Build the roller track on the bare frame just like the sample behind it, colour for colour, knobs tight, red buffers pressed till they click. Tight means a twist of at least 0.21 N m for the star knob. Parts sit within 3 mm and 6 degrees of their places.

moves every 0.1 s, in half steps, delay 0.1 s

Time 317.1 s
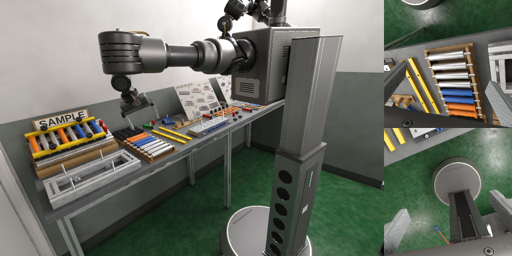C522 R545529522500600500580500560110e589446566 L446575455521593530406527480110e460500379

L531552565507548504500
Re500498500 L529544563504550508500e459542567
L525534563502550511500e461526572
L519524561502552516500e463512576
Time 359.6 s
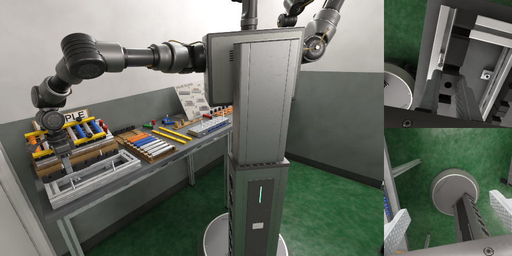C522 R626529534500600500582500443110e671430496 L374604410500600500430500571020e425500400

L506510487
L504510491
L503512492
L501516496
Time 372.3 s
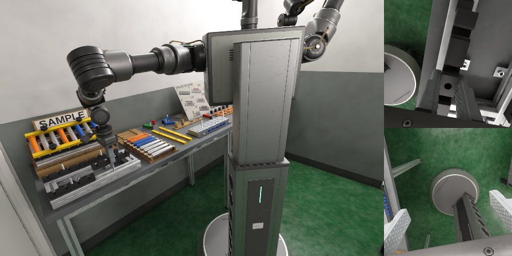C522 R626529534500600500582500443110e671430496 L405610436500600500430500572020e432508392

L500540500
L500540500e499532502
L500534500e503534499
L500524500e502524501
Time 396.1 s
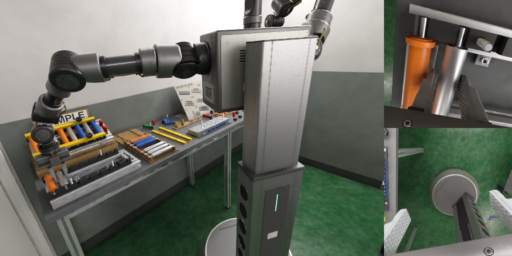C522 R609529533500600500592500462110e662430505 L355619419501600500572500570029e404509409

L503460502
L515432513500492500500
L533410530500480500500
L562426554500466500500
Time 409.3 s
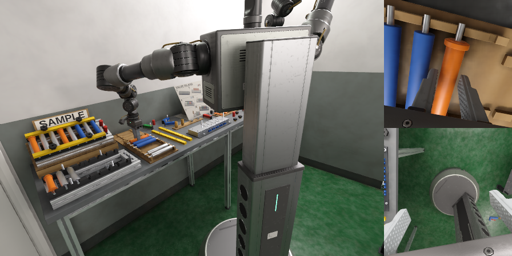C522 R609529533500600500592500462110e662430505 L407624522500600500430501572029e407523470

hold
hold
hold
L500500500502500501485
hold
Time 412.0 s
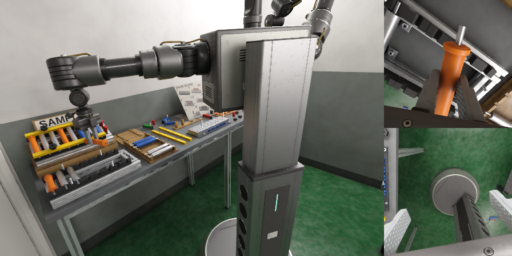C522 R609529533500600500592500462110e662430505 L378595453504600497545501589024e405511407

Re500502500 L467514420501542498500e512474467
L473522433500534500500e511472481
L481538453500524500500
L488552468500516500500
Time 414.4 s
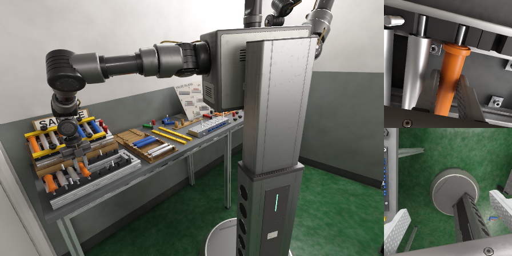C522 R609529533500600500592500462110e662430506 L371619434500600500572500569024e406509403

hold
hold
L500500500500500500510
L500500500500500500506
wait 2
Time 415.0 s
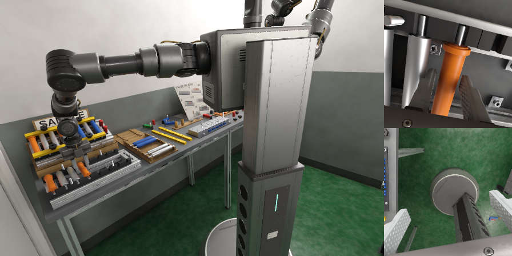C522 R609529533500600500592500462110e662430506 L371619434500600500572500569030e406509403

L500488500
L500470500
L510442507500494500500
L526416518500484500500
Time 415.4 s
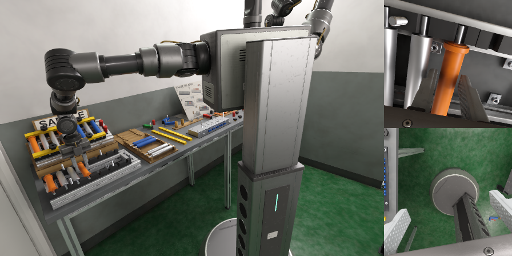C522 R609529533500600500592500462110e662430506 L370615434500600500572500570030e407508402

L553418536500468500500e518490464
L580450557500452500500e510502482
L600480573500440500500e499510504
L609496579499434497500e491512523
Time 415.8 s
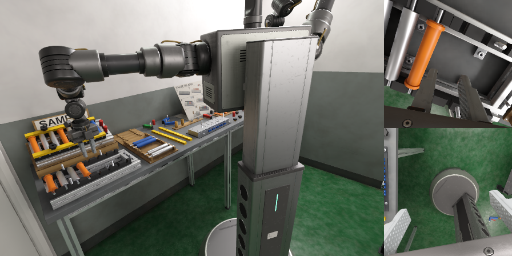C522 R609529532500600500592500462110e662430505 L382602442499600500552500585030e410506395

L610500580499432497500
L610500577499432497500
L610498577500434500500
L611500578500434500500
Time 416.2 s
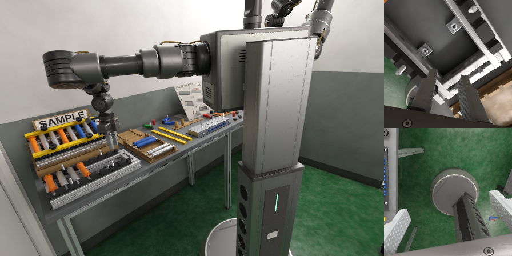C522 R609529533500600500592500462110e662431505 L404602458500600500508500600030e407508401

L609500579501434498500
L607500577499434497500
L602502574499436497500
L593504566500442500500e488520620
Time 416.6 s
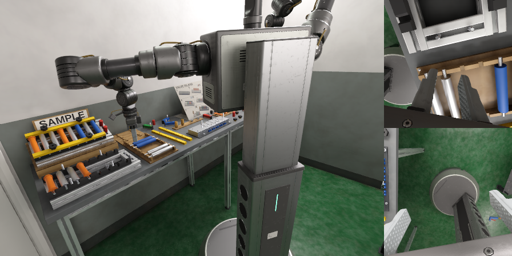C522 R609529533500600500592500462110e662431505 L426602474500600500464500593030e402512420

L579508554500450500500e496516609
L563512545500460500500e502512596
L550524534499468497500e506508577
L535532524501478498500
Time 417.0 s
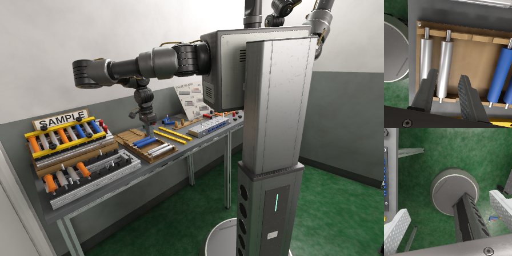C522 R609529533500600500592500462110e662430505 L441604485500600500437500577030e400516443

L520544513500486500500
L508556506500494500500
L502554501
L500536500
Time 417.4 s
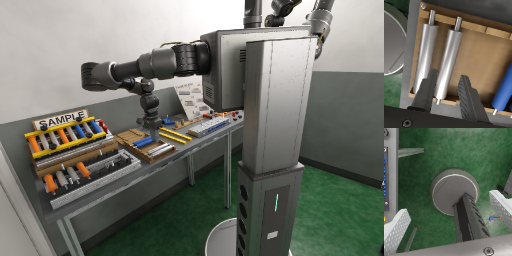C522 R609529533500600500592500462110e662430505 L444613487500600500430500571030e402520452

L500518500
hold
L500502500
hold
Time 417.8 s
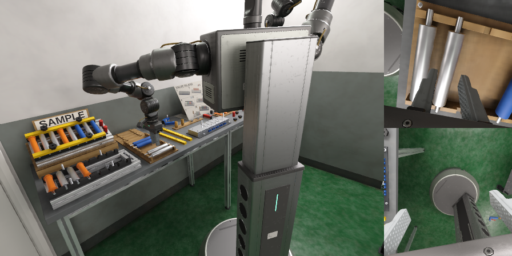C522 R609529533500600500592500462110e662430505 L444617487500600500430500572030e402522452

hold
L498512496
L494524491
L492534490
L493536493
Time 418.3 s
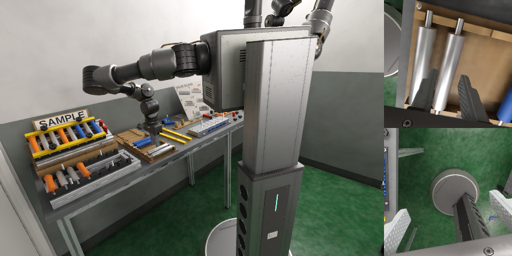C522 R609529533500600500592500462110e662430505 L444619486500600500430500572030e402523451

L496534495
L498526496
L498514499
hold
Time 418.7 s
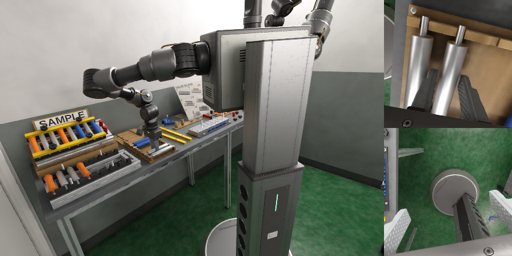C522 R609529533500600500592500462110e662430505 L443626485500600500430500572030e403526450

hold
L500498500500500500484
hold
L500500500
hold
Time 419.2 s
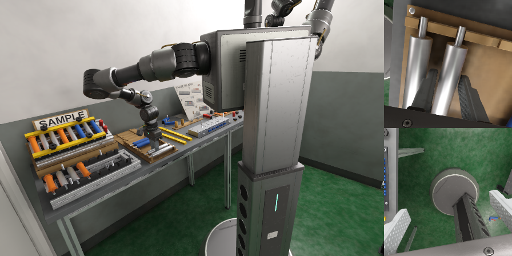C522 R609529533500600500592500462110e662430505 L443627485500600500430500572030e403526450

hold
hold
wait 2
L500480500
L497456498500498500500
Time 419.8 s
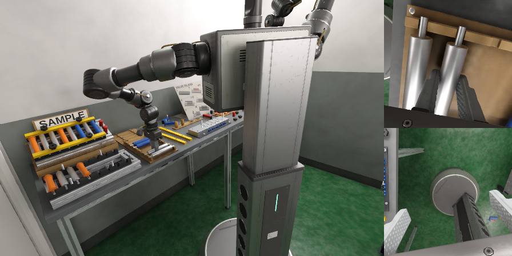C522 R609529533500600500592500462110e662430505 L443626485500600500430500572024e403526450

L490422493500492500500
L481398482500484500500
L462390467502472501500
L446400451502458501500
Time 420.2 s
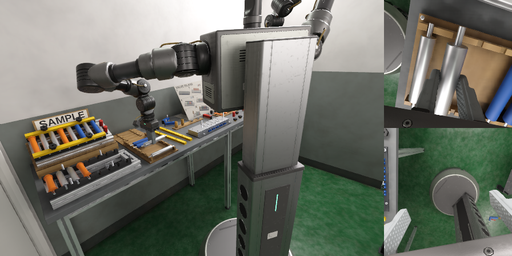C522 R609529533500600500592500462110e662430505 L440610483500600500425500566024e401520445

L429422437502444501500
L416444428502436501500
L411468425502432501500
L409484424503430499500
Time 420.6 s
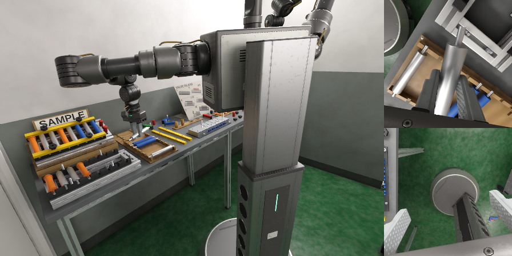C522 R609529533500600500592500462110e662430505 L425596470499600502405498532024e401511421

L412494423503430499500
Re498500499 L412498423504432501500e536472408
L409498424503432502500e535466427
L411498425503434502500
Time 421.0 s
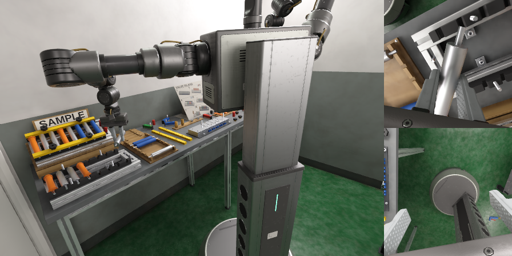C522 R609529533500600500592500462110e662430505 L407595455498600503401499484024e408507398

L416502431504438501500
L426508438503444499500
L438514448502452501500
L450522459502462501500
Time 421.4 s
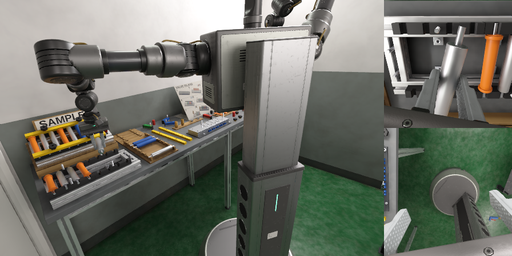C522 R609529533500600500592500462110e662430505 L391596441497600504416500445024e414502388

L464538471502472501500
L475552483502482501500e493516510
L485562494500490500500e488522514
L493560500
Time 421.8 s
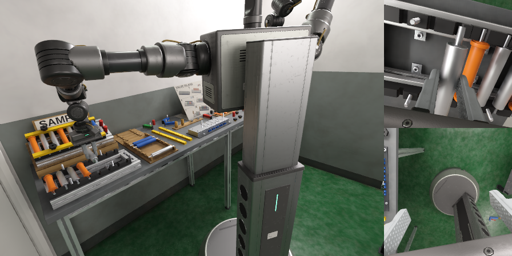C522 R609529533500600500592500462110e662430505 L384604436496600504428500431024e414503387

L498544503
L502526501
L502508501
hold
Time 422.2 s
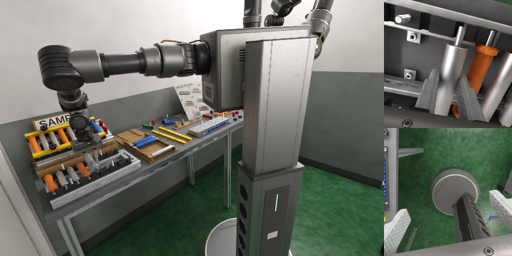C522 R609529533500600500592500462110e662430506 L383613436496600504428500430024e412506391

L500498500
hold
hold
L502504501
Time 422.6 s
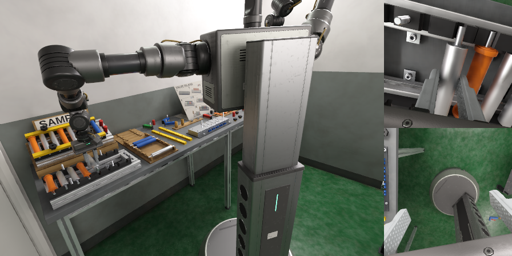C522 R609529533500600500592500462110e662430506 L383613436496600504428500430024e412506391

L502510501502500501500
L503512499
L502510497500500500500
L502510497497500498500
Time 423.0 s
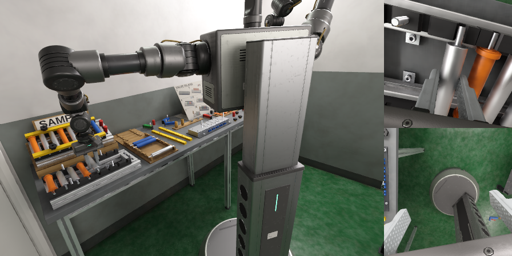C522 R609529533500600500592500462110e662430506 L383615436496600505428500430024e411507392

L501510498493500496500
L502516501495500494500
L499518502495500494500
L499512502
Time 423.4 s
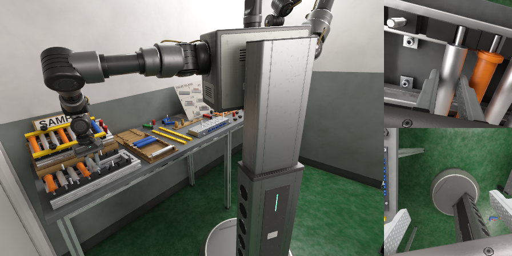C522 R609529533500600500592500462110e662430506 L384618436499600501428501430024e410508395

hold
hold
L501502498500500500510
L500502500500500500505
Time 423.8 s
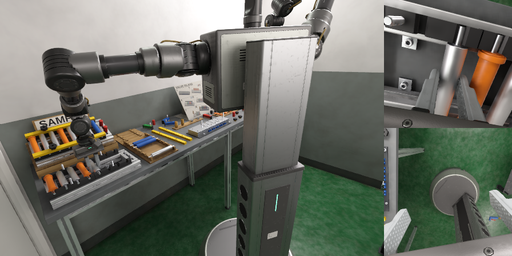C522 R609529533500600500592500462110e662430506 L383619436500600500428500430024e409508397

hold
hold
L500496500
L501480498
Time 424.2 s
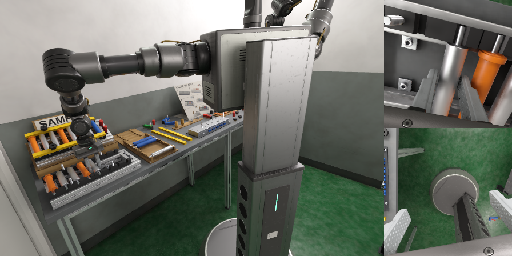C522 R609529533500600500592500462110e662430506 L383619436500600500428500430029e408508398

L503458502500502500500
L508430517500510500500
L516412537500520500500
L529430571500540500500
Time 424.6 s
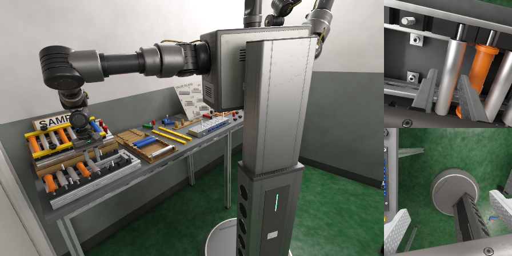C522 R609529533500600500592500462110e662430506 L384609438500600500425500433029e410506394

L541464600500556500500
L547490619500566500500
L548498625500568500500
L548500622500568500500
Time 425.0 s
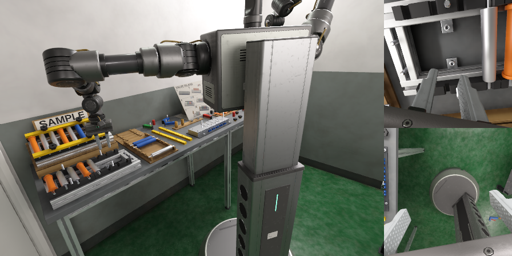C522 R609529533500600500592500462110e662430506 L392602458500600501406500467029e407507402

L549500620500566500500
L552500620500566500500
L550500619500566500500
L549498620500566500500
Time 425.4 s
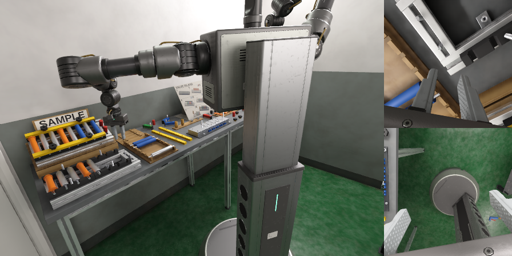C522 R609529533500600500592500462110e662430506 L402602482500600500401500513029e401512423

L546500614500564500500e499510615
L545502605500558500500e506502613
L537504591500552500500e510490596
L531512572500542500500e513490581
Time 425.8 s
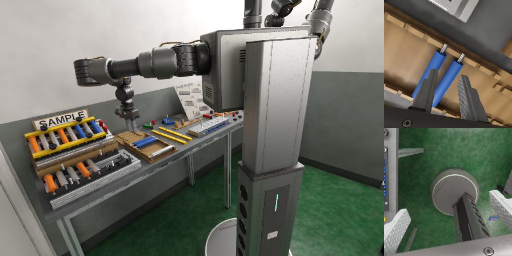C522 R609529533500600500592500462110e662430505 L411602504500600500415500553029e401515446

L523518559502534501500e513496567
L517528543502522501500
L511540530500516500500
L505550513
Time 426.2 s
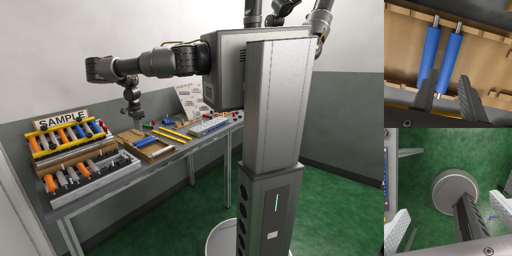C522 R609529533500600500592500462110e662430505 L415607516500600500429500570029e403514460

L502556504
L499544497
L501526498
L500512500
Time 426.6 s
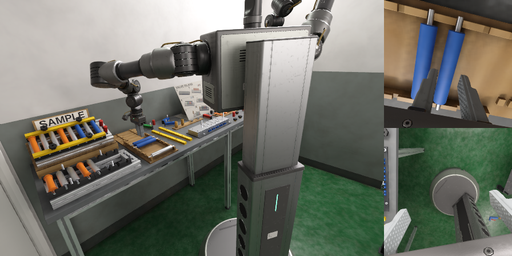C522 R609529533500600500592500462110e662430505 L416616516500600499430501572029e405519464

hold
hold
hold
L496510495
L494524491
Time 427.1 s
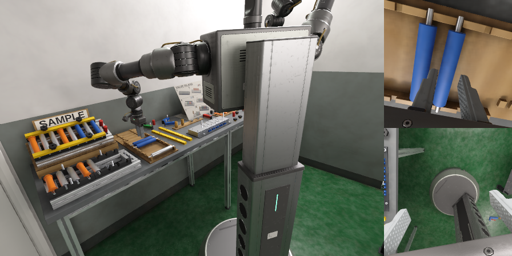C522 R609529533500600500592500462110e662430505 L416617517500600500430500572029e405520464

L492534490
L493536493502500501500
L495532494
L498526496
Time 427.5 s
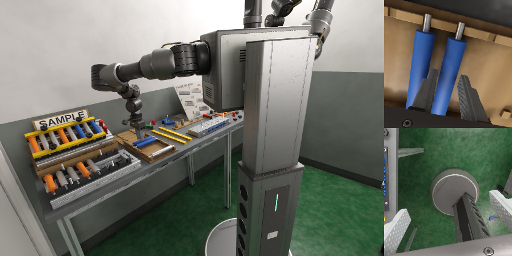C522 R609529533500600500592500462110e662430505 L414623515500600500430500572029e405523464

L500514500
hold
hold
L498500499500500500485
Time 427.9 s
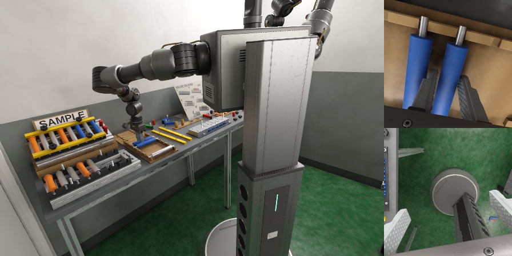C522 R609529533500600500592500462110e662430505 L414627515500600500430500572029e405524464

hold
hold
L501500498
hold
hold
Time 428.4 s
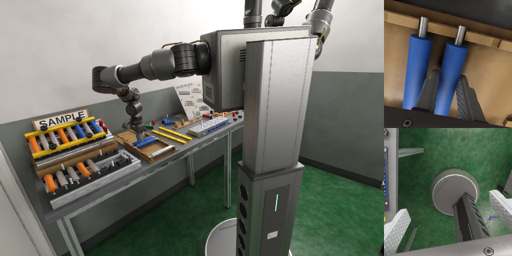C522 R609529533500600500592500462110e662430505 L414627515500600500430499572024e405524464

L500480500
L499456497500498500500
L496420488500492500500
L494398474500484500500e483450454
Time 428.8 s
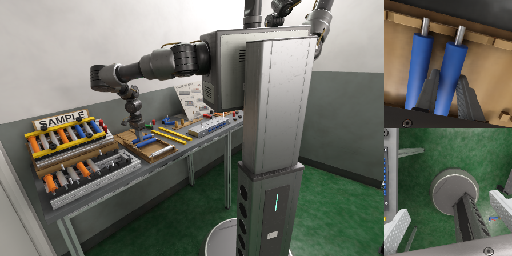C522 R609529533500600500592500462110e662430505 L414621514500600500430500571024e405522463

L487388452500470500500e480444433
L480398430500458500500
L473422409503444499500
L467444395503436499500
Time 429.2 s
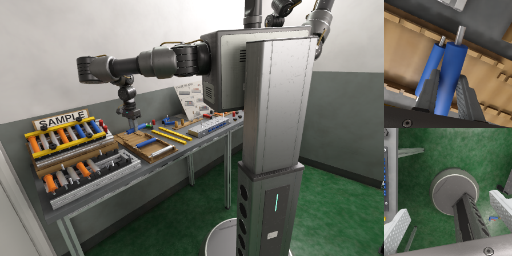C522 R609529533500600500592500462110e662430505 L411600504499600501416499554024e401513450

L464468389503430499500
L464484389502430501500
L466494390502430501500
L466498390503432499500
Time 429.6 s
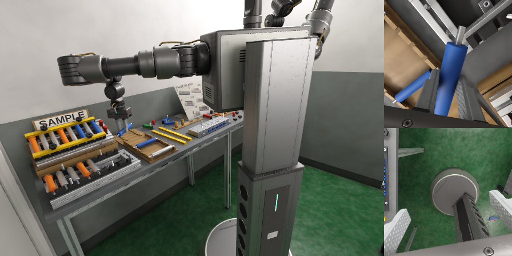C522 R609529533500600500592500462110e662430505 L404595482498600503400497508024e401511425

L466500390504432498500
L467500393503434499500
L469504399503438499500e537474409
L473508409503444499500e534466429
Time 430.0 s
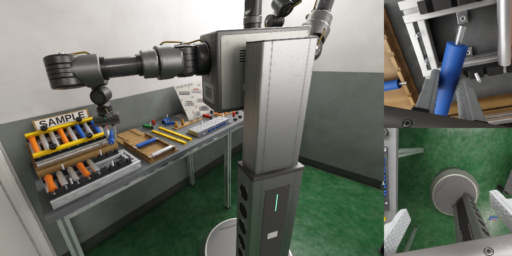C522 R609529533500600500592500462110e662430505 L397595460497600504408499462024e406510403

L476514425503454499500e528470444
L479522442502462501500
L483536457502472501500
L487552472502480501500
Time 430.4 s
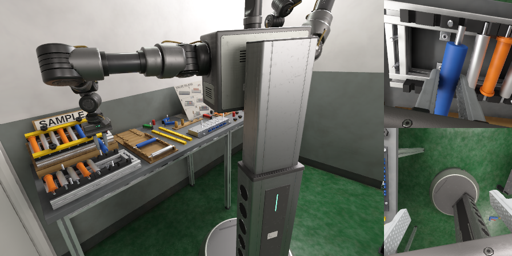C522 R609529533500600500592500462110e662431505 L392598445496600504424500435024e412504391

L493562488
L496560499
L498546503500500500500
L499526502
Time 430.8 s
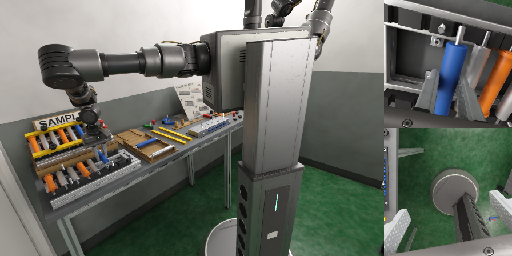C522 R609529533500600500592500462110e662431505 L391611443496600504428500430024e411506392

hold
hold
hold
hold
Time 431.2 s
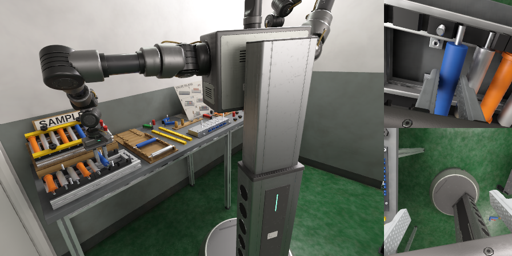C522 R609529533500600500592500462110e662431505 L391613443496600504428500430024e410506394

hold
hold
L501506503
L501512503
L503512499
